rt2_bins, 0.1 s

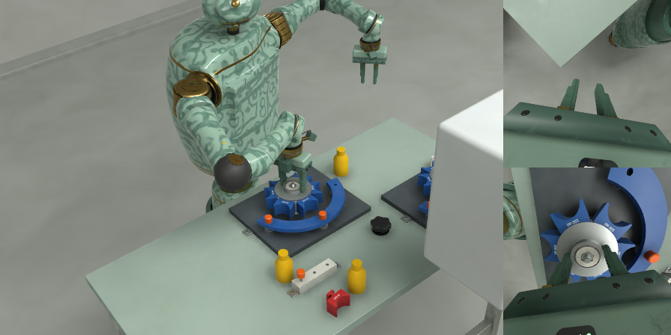R 313 -144 72, 0 0 -100, 100 -9 0, 57. L 336 404 150, 0 -1 -100, -97 -24 0, 30. Base. Camera 1030 -1441 1244, -44 67 -59, 86 50 -8

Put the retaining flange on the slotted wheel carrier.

0 128 128 127 128 128 128 148 128 128 128 128 128 128 185 128 128 128
